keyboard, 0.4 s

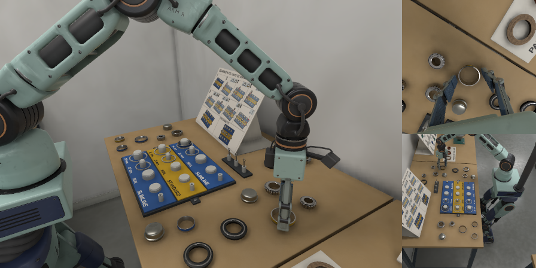R 180 423 460, 0 100 0, -32 0 -95, 72. Base. Camera 435, -2 40 91, 100 6 0

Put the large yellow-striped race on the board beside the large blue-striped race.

> x22
